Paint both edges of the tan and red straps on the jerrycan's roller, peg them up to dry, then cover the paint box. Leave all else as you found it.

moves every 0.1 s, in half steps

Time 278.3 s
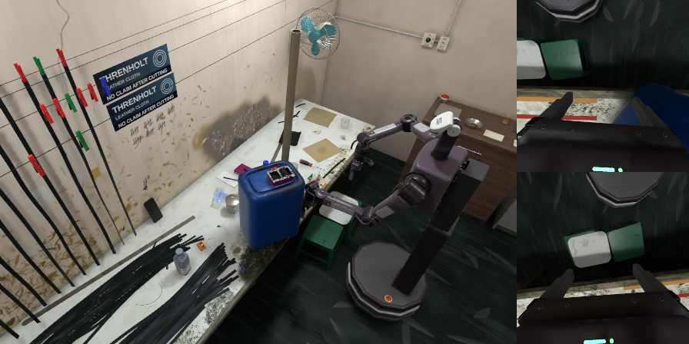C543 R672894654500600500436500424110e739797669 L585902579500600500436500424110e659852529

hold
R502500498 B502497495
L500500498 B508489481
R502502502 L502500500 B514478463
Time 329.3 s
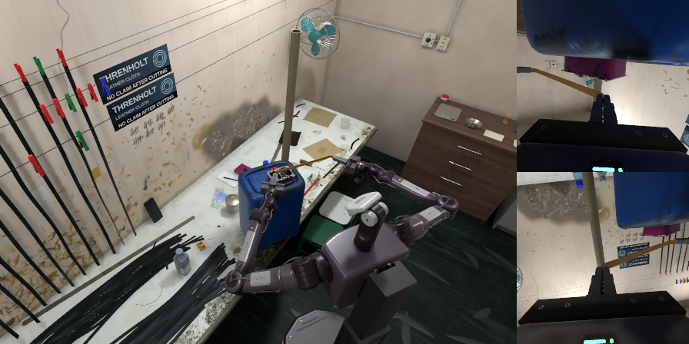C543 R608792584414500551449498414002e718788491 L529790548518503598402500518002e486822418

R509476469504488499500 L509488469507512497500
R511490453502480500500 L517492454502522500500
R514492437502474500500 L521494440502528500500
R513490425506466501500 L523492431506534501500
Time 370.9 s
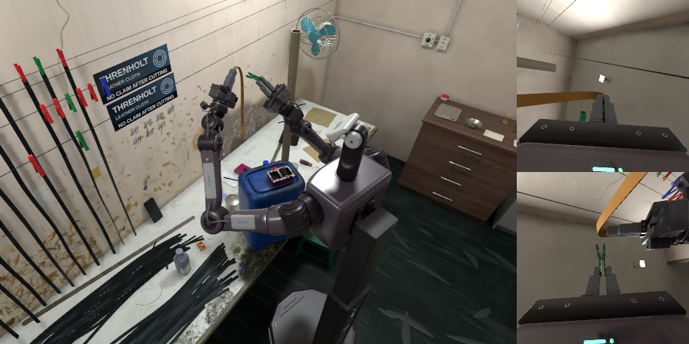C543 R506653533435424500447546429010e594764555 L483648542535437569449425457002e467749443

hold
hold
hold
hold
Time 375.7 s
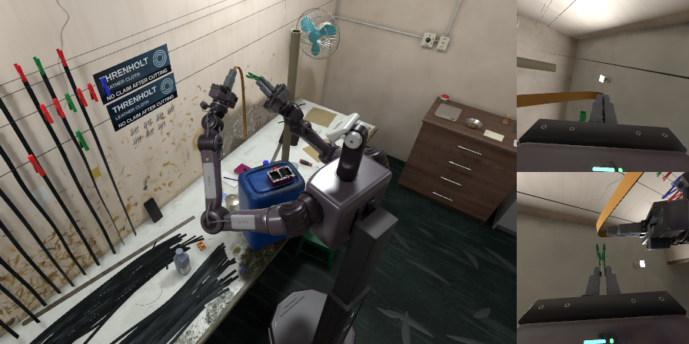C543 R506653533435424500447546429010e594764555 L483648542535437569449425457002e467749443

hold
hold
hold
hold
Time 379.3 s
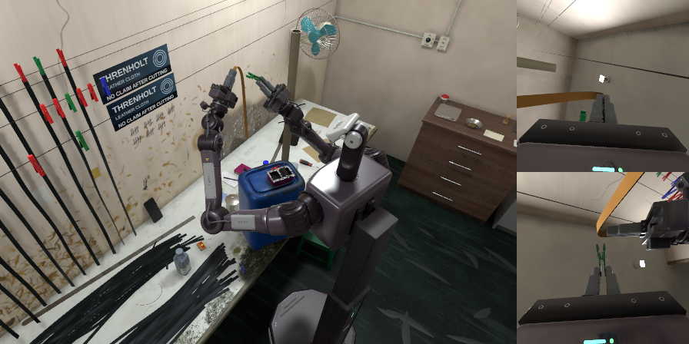C543 R506653533435424500447546429010e594764555 L483648542535437569449425457002e467749443

hold
hold
hold
hold
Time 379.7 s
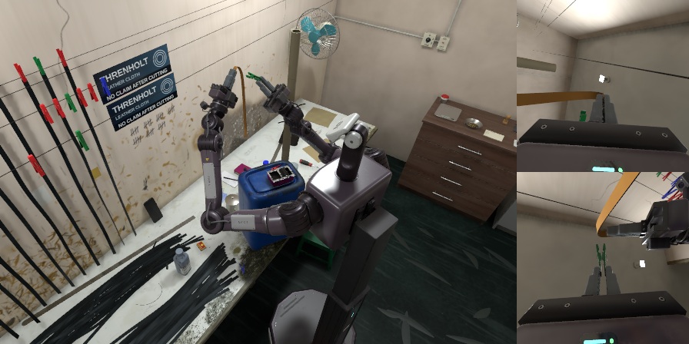C543 R506653533435424500447546429010e594764555 L483648542535437569449425457002e467749443

hold
hold
hold
hold
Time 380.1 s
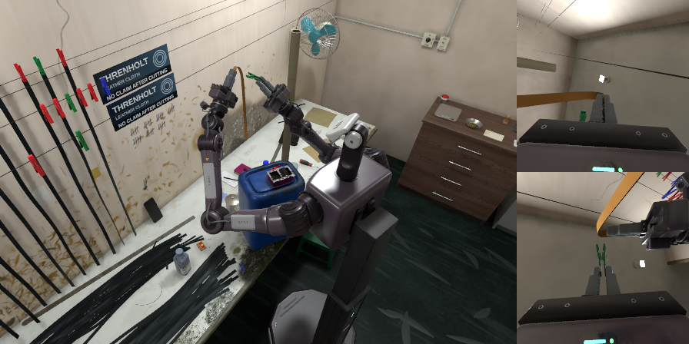C543 R506653533435424500447546429010e594764555 L483648542535437569449425457002e467749443

hold
hold
hold
hold
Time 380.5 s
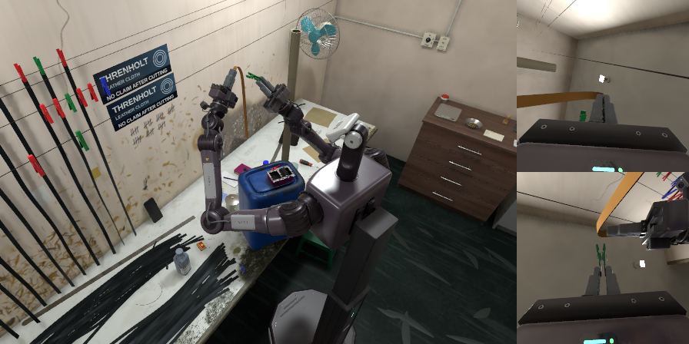C543 R506653533435424500447546429010e594764555 L483648542535437569449425457002e467749443

hold
hold
hold
hold
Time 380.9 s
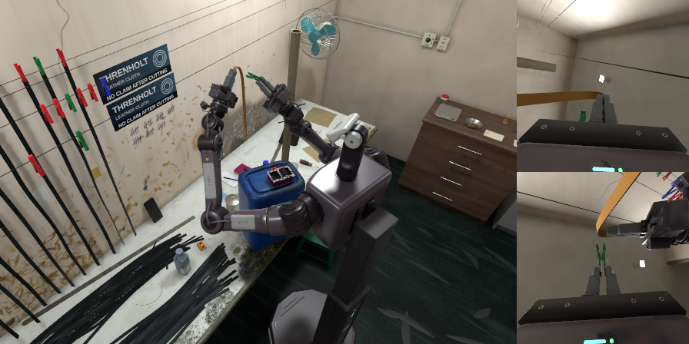C543 R506653533435424500447546429010e594764555 L483648542535437569449425457002e467749443

hold
R497502504
R490502511
R486502514
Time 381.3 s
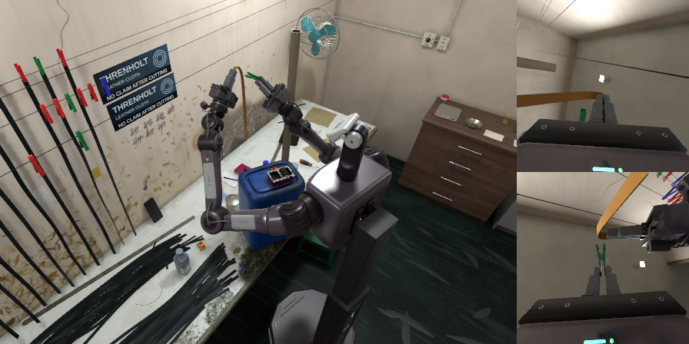C543 R505653535435424500447546429010e594764555 L483648542535437569449425457002e467749443

R485502516
R486502514
R486502512
R488500510
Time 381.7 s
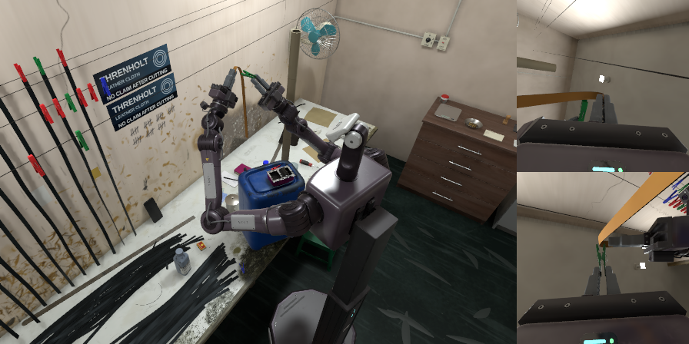C543 R501653538435424500447546429010e593763555 L483648542535437569449425457002e467749443

R489500508
R491500507
R493502505
R495500503505500497500 L500500500
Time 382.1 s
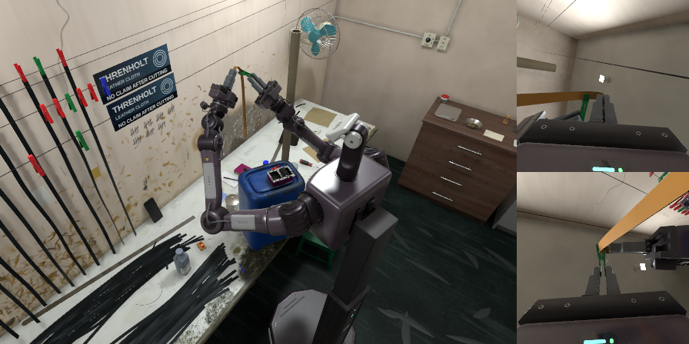C543 R498653540435424500447546429010e592762555 L483648542535437569449425457002e467749443

R498498502511500494500 L500500502
R497494504518500487500 L499502504
R495492505525500482500 L497502506
R493490507532500477500 L493502507
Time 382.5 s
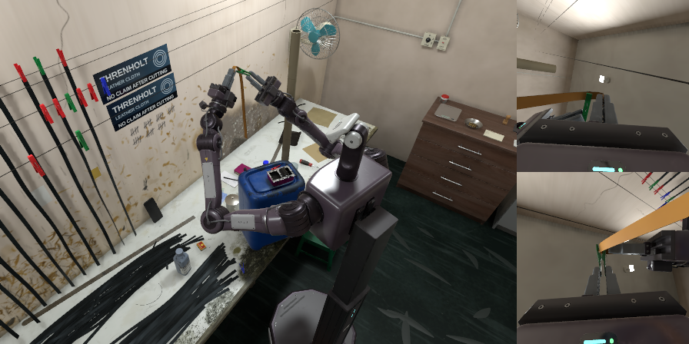C543 R496652541428431491452559436010e596756560 L481648543535437569449425457002e467748443

R491490507536500473500 L491502509
R491488507539500471500 L491502509
R489488508541500470500 L491502509
R489488508541500470500 L491500509
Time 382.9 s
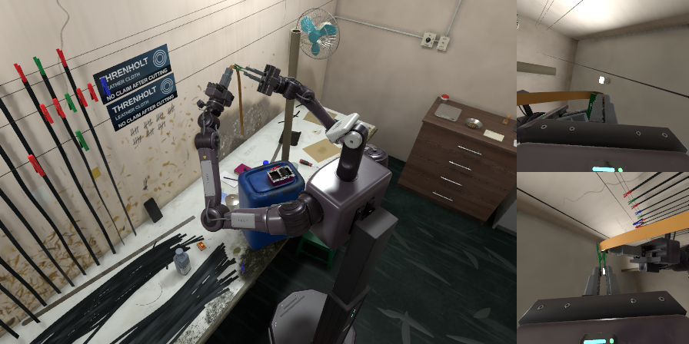C543 R493649543415454474467584457010e602737568 L479649545535437569449425458002e467748445

R489488508541500470500 L489502508500502500500
R491488507539502469500 L489502506
R491490505537502471500 L489502506
R491492505532500477500 L493502505
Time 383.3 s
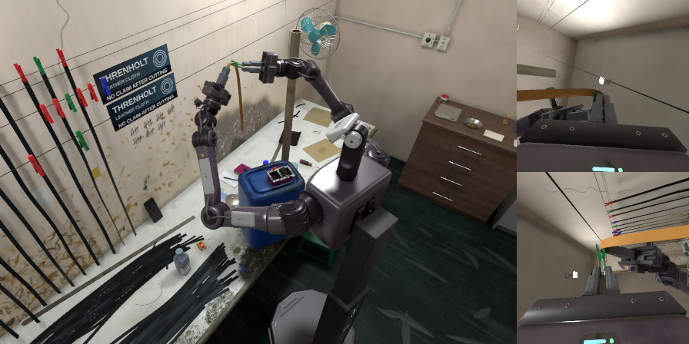C543 R490646546408483465488598485010e604715569 L476649548536437569449425458002e467746446

R493492503525500480500 L495502505
R496494501518500487500 L497502504
R500496500511500492500 L498502502
R502500500
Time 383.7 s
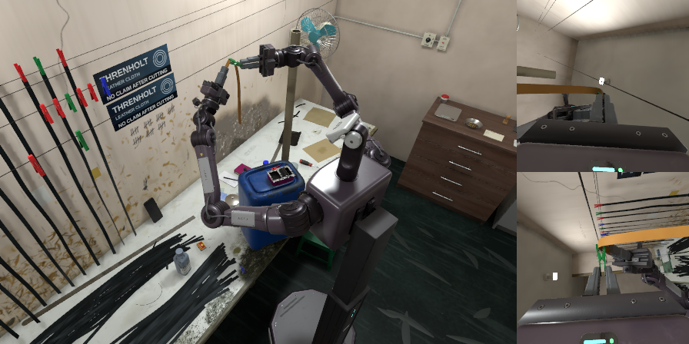C543 R489645546407499463500600499010e603702566 L474649549536437569449425458002e467746447

hold
R502502498502500500500
hold
hold
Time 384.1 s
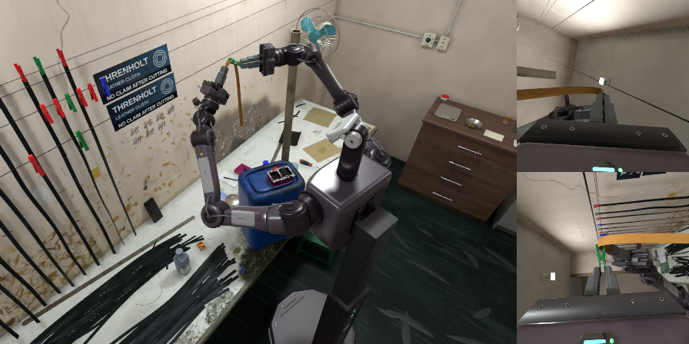C543 R489645547407500463500600500010e603701565 L474649549536437569449425458002e467746447

hold
hold
hold
hold
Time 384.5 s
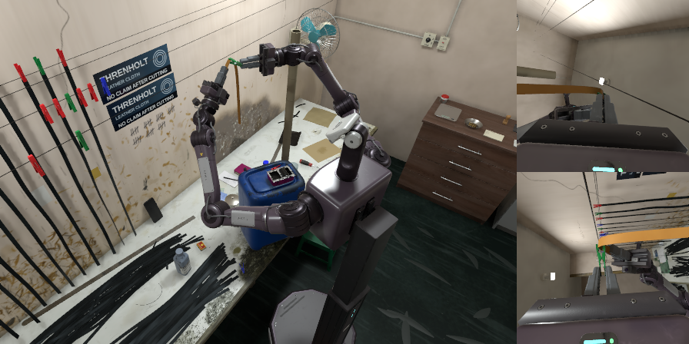C543 R489645547407500463500600500010e603701565 L474649549536437569449425458002e467746447

hold
hold
hold
hold
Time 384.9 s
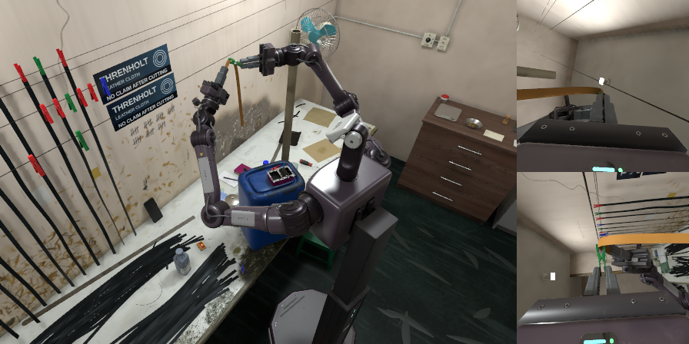C543 R489645547407500463500600500010e603701565 L474649549536437569449425458002e467746447

hold
hold
hold
hold
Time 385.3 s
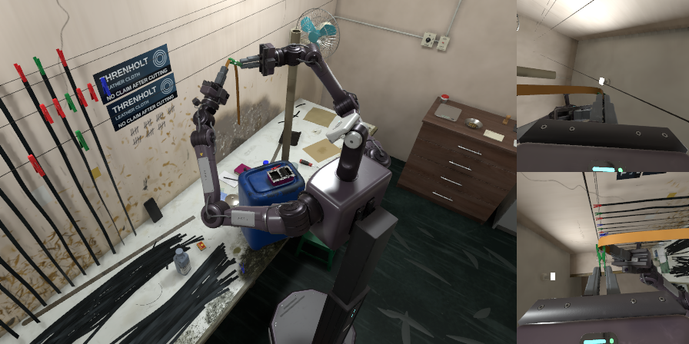C543 R489645547407500463500600500010e603701565 L474649549536437569449425458002e467746447

hold
hold
hold
hold
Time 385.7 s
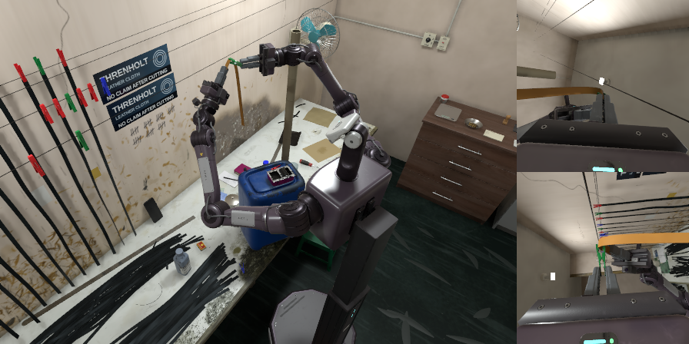C543 R489645547407500463500600500010e603701565 L474649549536437569449425458002e467746447

hold
hold
hold
hold
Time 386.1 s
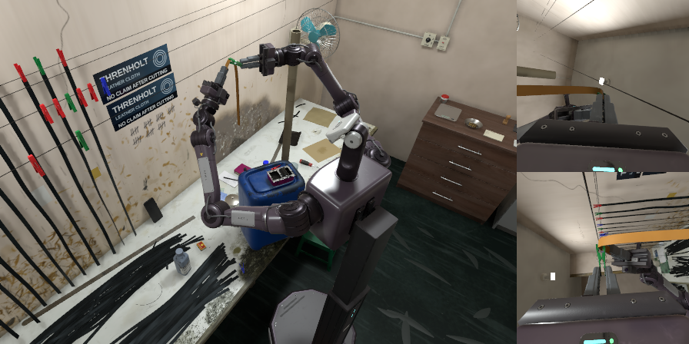C543 R489645547407500463500600500010e603701565 L474649549536437569449425458002e467746447

R500502500 L500502500
R498504502498500502500 L495504503
R495506503 L491506509
R491508507 L486506510
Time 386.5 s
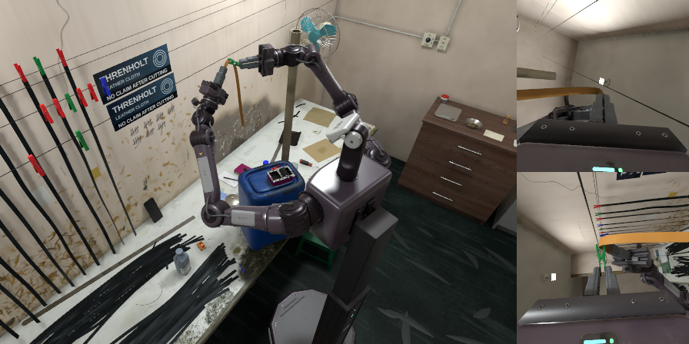C543 R488645547407499463500600499010e603702565 L473650550536437569449425458002e467745448

R491504509 L486504510
R491500505 L489502508
R496494501 L493498503
R500492500 L498492500
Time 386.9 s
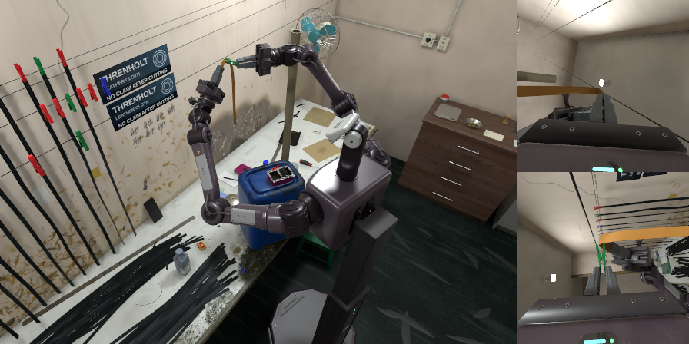C543 R485645549407499463500600499010e601701565 L469650552536437569449425458002e468744449

R504492499 L502490498
R504492499 L504492499
R502496500 L502496500
R498500500 L498500500
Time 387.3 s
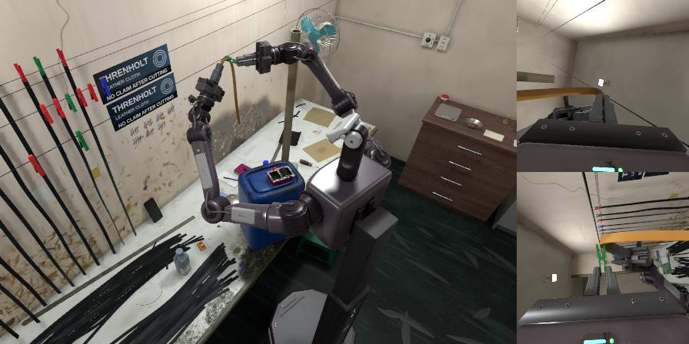C543 R485644550407499463500600499010e601699564 L469648553536437569449425458002e467742450

R493500503 L498502502
R491500505 L498500502
R493500507 L498500502
R493500505
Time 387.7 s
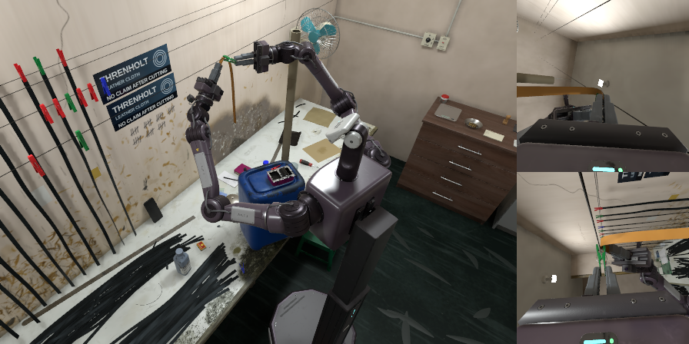C543 R483644551407500463500600499010e599698563 L468648554536437569449425458002e467742451

R495500503 L502502498
R498500502
R500500500
L502500498
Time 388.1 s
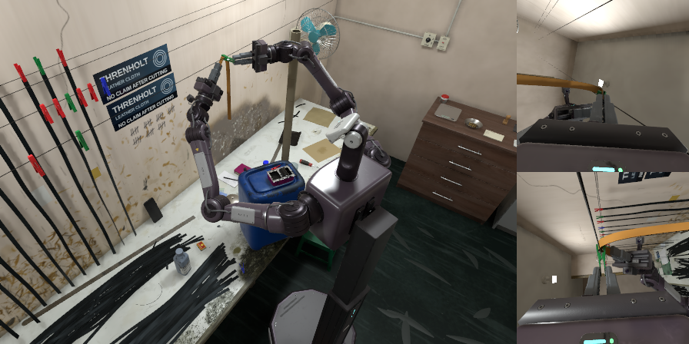C543 R481643552407499463500600499010e598697562 L468648554536437569449425458002e467742451

hold
hold
hold
hold
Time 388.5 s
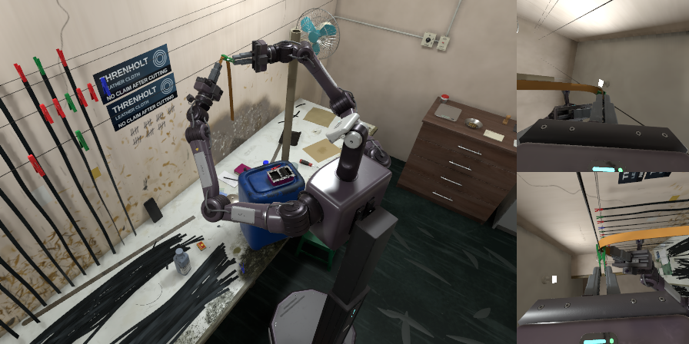C543 R481644552407499463500600499010e598698562 L468648554536437569449425458002e467742451

hold
hold
hold
hold
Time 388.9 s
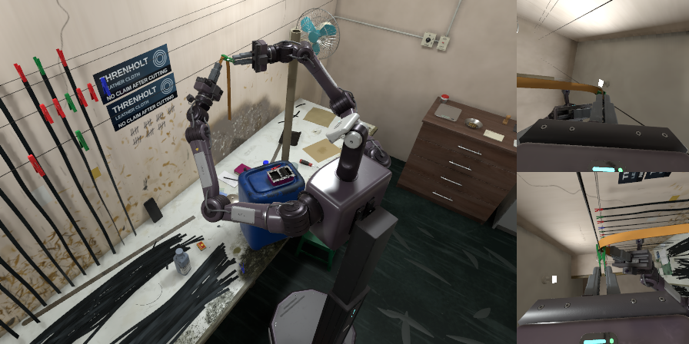C543 R481644552407499463500600499010e598698562 L468648554536437569449425458002e467742451

hold
hold
hold
hold
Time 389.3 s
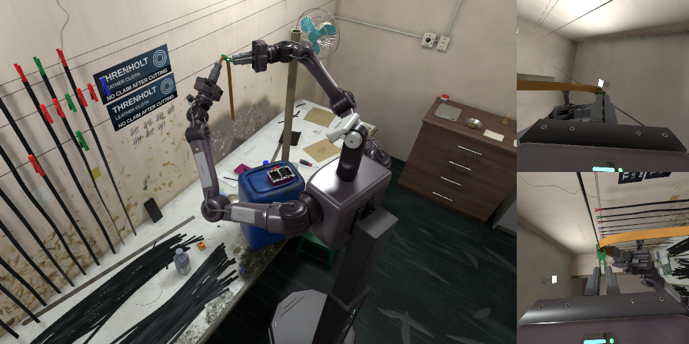C543 R481644552407499463500600499010e598698562 L468648554536437569449425458002e467742451

hold
hold
hold
hold
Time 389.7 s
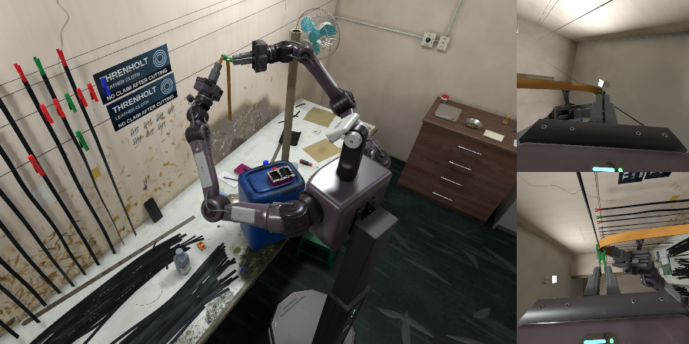C543 R481644552407499463500600499010e598698562 L468648554536437569449425458002e467742451

hold
hold
hold
hold
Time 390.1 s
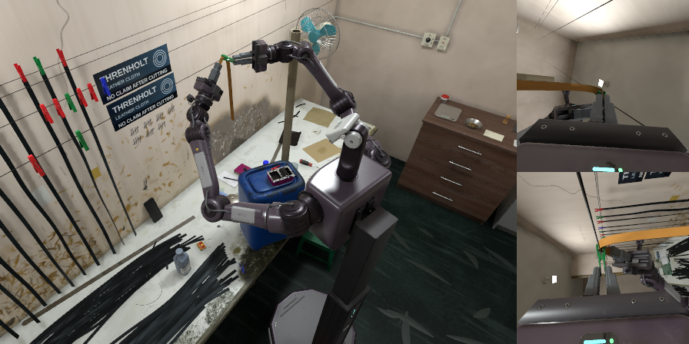C543 R481644552407499463500600499010e598698562 L468648554536437569449425458002e467742451

hold
hold
hold
hold
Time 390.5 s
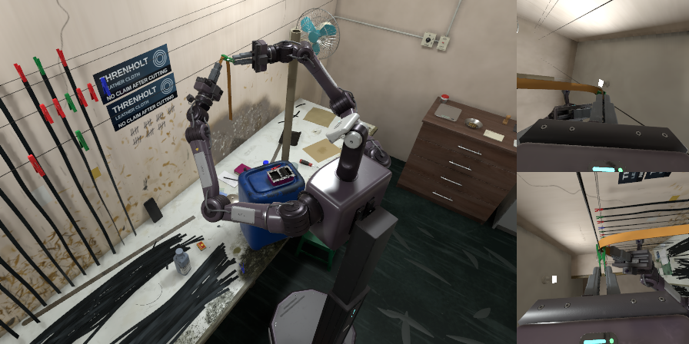C543 R481644552407499463500600499010e598698562 L468648554536437569449425458002e467742451

hold
R502502498500500500530
hold
hold
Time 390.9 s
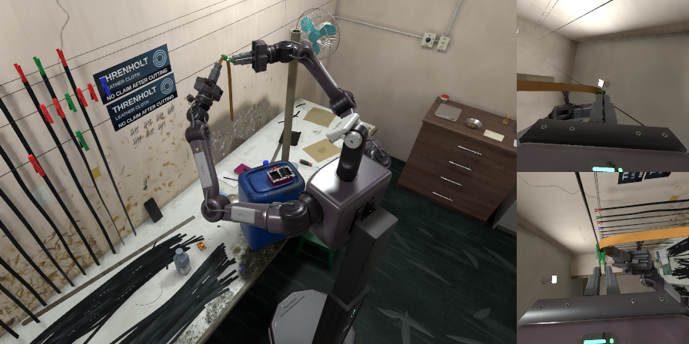C543 R481644552407499464500600499010e598698562 L468648554536437569449425458002e467742451

hold
L504504499500500502500
hold
L504506499
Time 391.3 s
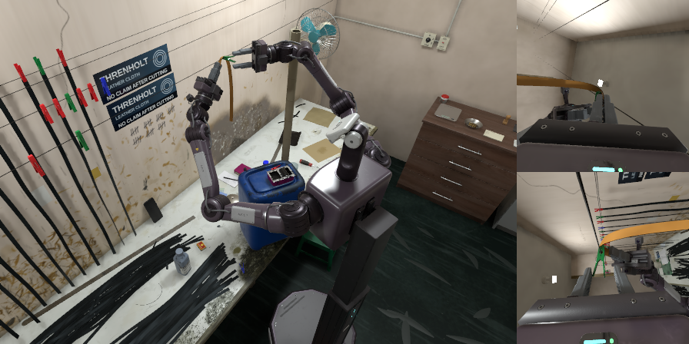C543 R481644552407499463500600499040e598698562 L468647554536436568449425457002e467741451

hold
hold
hold
hold
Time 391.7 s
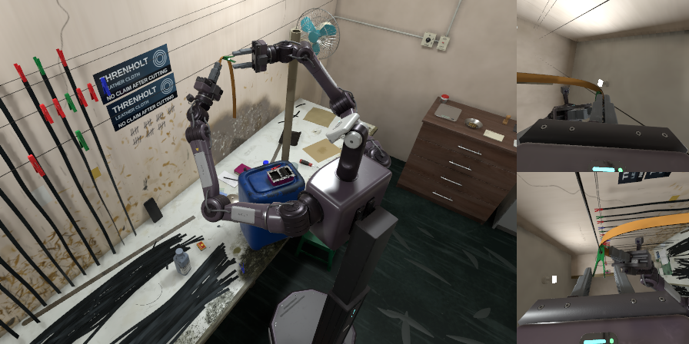C543 R481644552407499463500600499040e598698562 L468647554536436568449425457002e467742451

hold
hold
hold
hold
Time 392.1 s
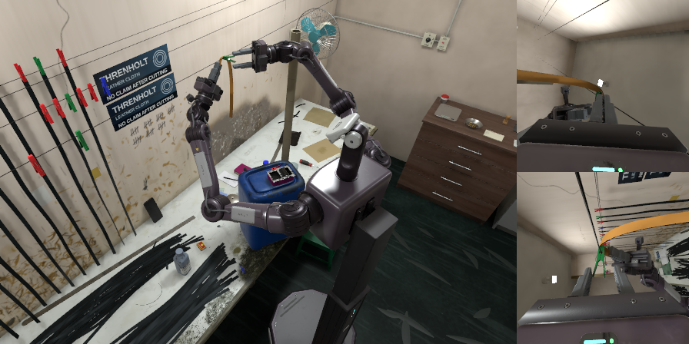C543 R481644552407499463500600499040e598698562 L468647554536436568449425457002e468742451

hold
hold
hold
hold
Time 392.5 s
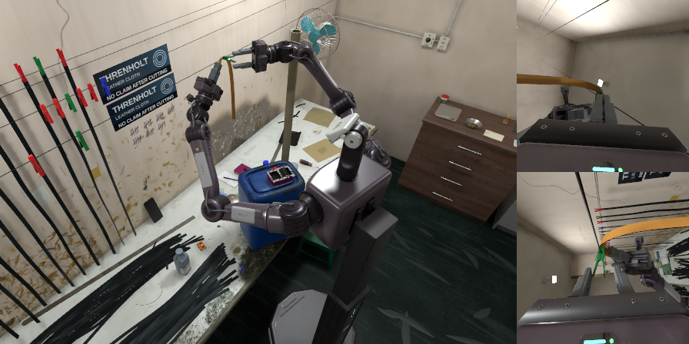C543 R481644552407499463500600499040e598698562 L468647554536436568449425457002e468742451

hold
hold
hold
hold
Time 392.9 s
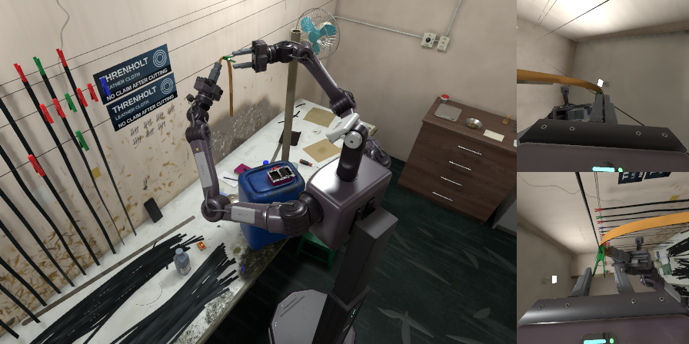C543 R481644552407499463500600499040e598698562 L468647554536436568449425457002e468742451

hold
hold
hold
hold
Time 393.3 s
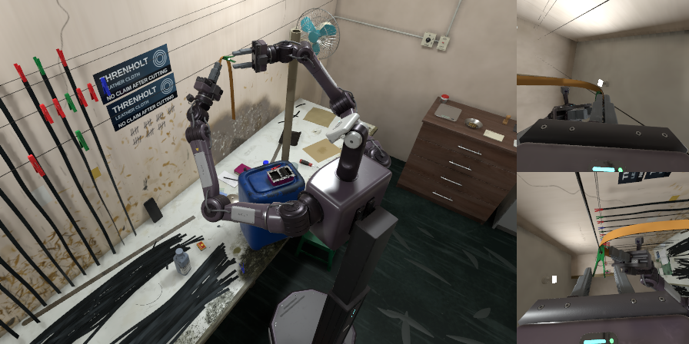C543 R481644552407499463500600499040e598698562 L468647554536436568449425457002e468742451

hold
hold
hold
hold
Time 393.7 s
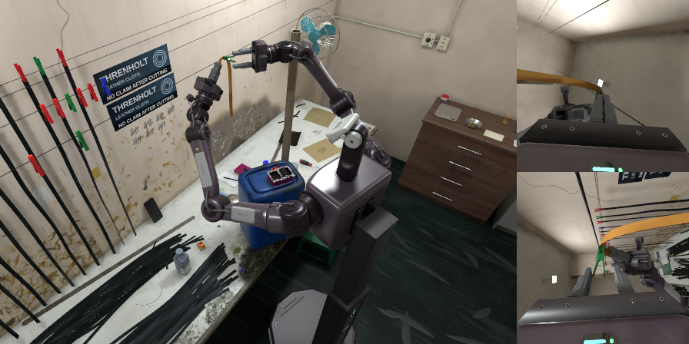C543 R481644552407499463500600499040e598698562 L468647554536436568449425457002e468742451

L502500498500500500500
hold
hold
hold
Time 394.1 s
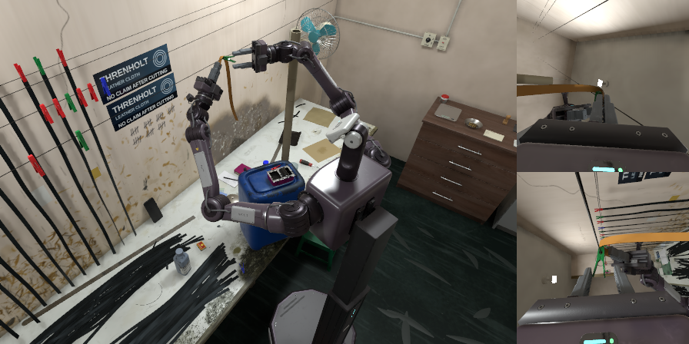C543 R481644552407499463500600499040e598698562 L468647554535436568449425457002e468741451

hold
L502500498
hold
hold
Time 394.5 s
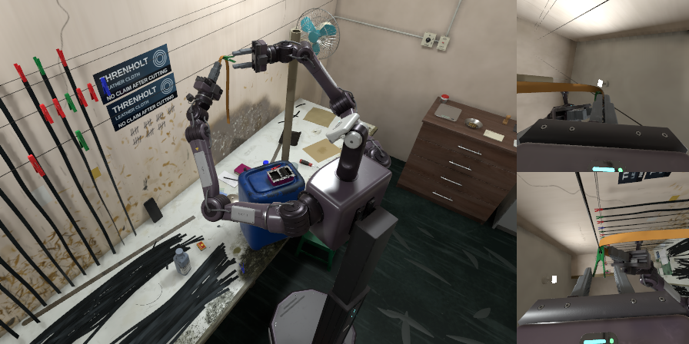C543 R481644552407499463500600499040e598698562 L467647554536437569449425457002e468741451

hold
R516500500 L505500497500500500520
R528500504
R535502507
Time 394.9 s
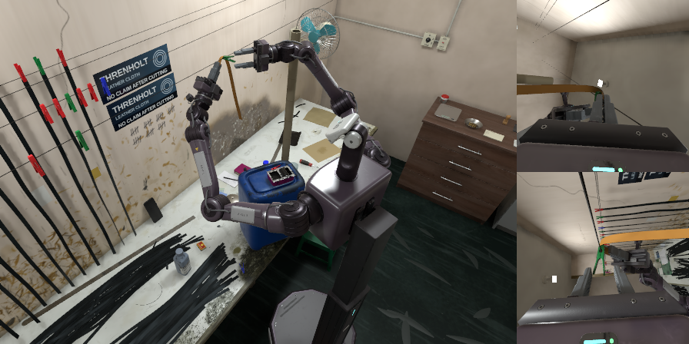C543 R484643553407499464500600499040e600698563 L467647554536437569449425457002e467741451

R540502506
R534502505
R526502502 L503504496
R523504495 L499512492
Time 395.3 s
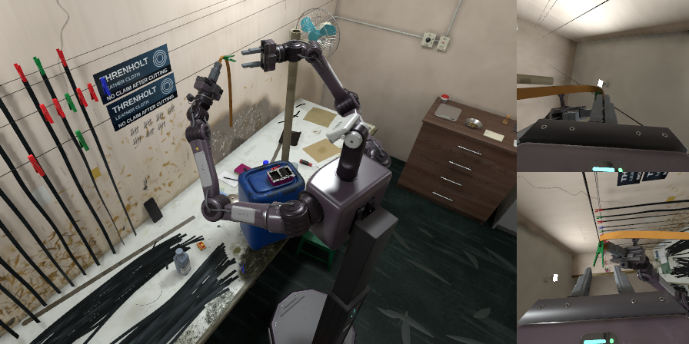C543 R490644554407499464500600499040e605700565 L468647554536437569449425457007e467741451

R521506493 L496518485
R524510487 L493522477
R528512486 L494526471
R533512483 L509524465
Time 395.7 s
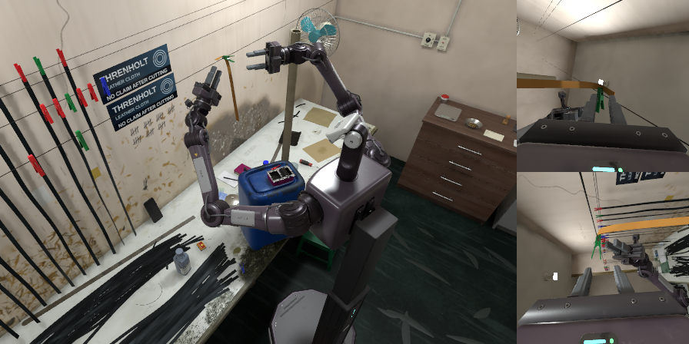C543 R495645552407499464499600499040e608704568 L466652550535437569449425457022e467746447

R537514481 L528520462
R539514482 L541522456
R539516484 L549524447
R539514482 L551526443
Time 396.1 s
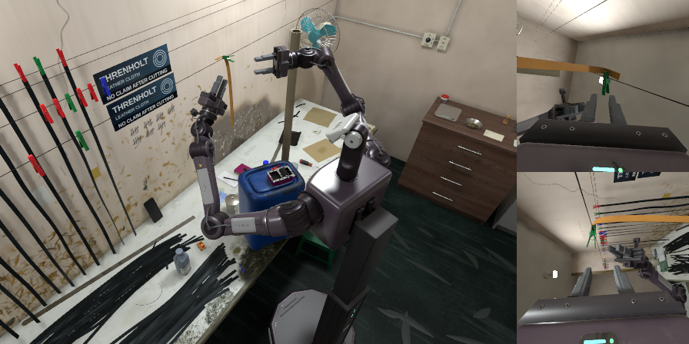C543 R503648549407499464499600499040e614709570 L473657540535437569449425457022e468753438

R537514481 L549526443
R535512483 L542524452
R528512486 L534518463
R517508493 L519510481
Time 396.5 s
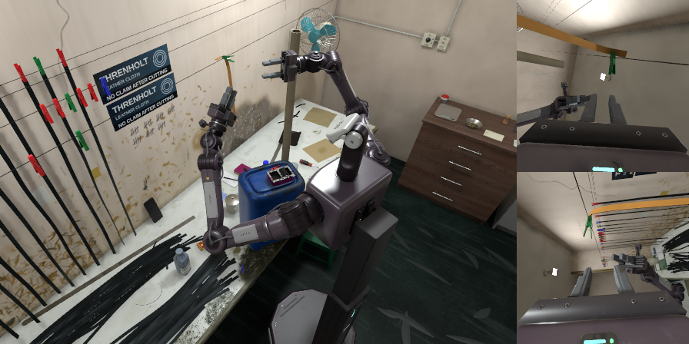C543 R510651545407499464499600499040e619713571 L482662529535437569449425457022e470760427

hold
hold
hold
hold
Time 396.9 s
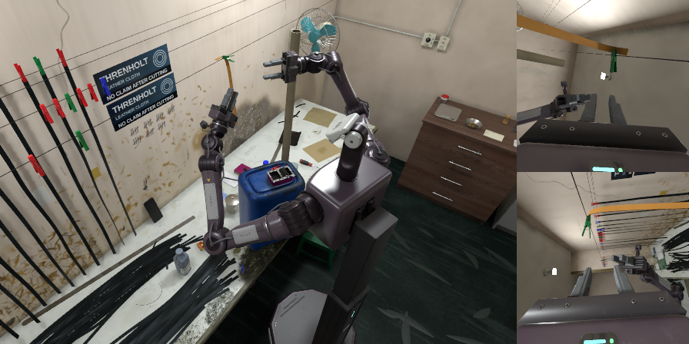C543 R511651546407499464500600499040e619713571 L482662529535437569449425457022e470760427

hold
R503500494
hold
R503500496
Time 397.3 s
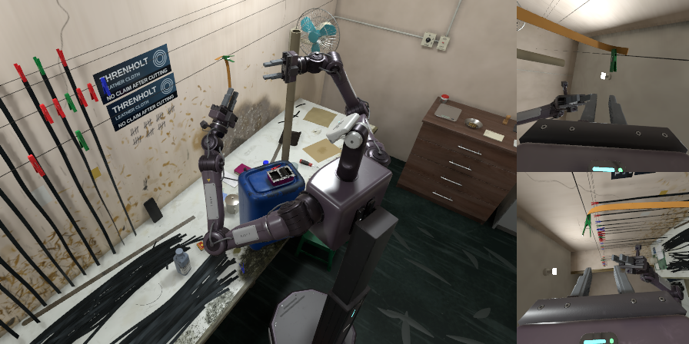C543 R511651545407499463500600499040e619713571 L483662529536437569449425457022e470760427

hold
hold
hold
hold
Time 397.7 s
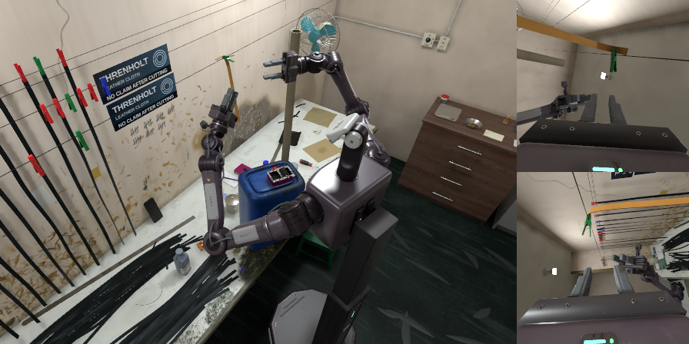C543 R511651545407499463500600499040e619713571 L483662529536437569449425457022e470760427

hold
hold
hold
hold
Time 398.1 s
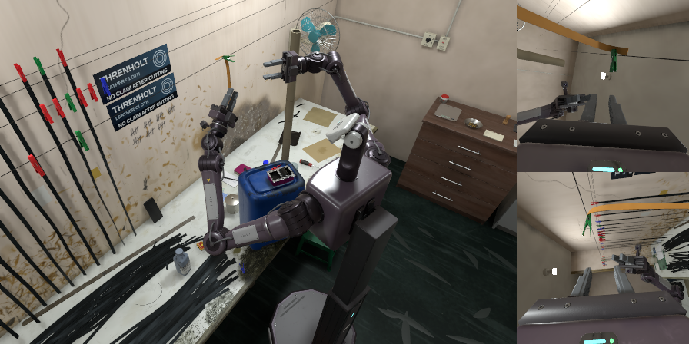C543 R511651545407499463500600499040e619713571 L483662529536437569449425457022e470760427

hold
hold
hold
hold
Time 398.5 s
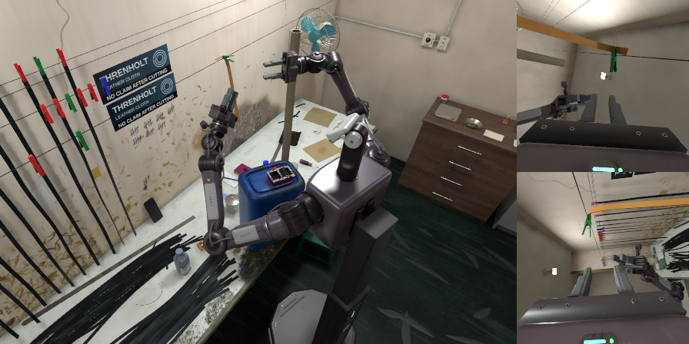C543 R511651545407499463500600499040e619713571 L483662529536437569449425457022e470760427

hold
hold
hold
hold
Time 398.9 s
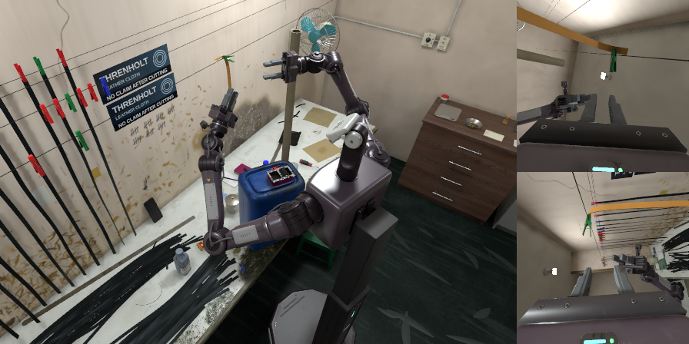C543 R511651545407499463500600499040e619713571 L483662529536437569449425457022e470760427

hold
hold
hold
hold
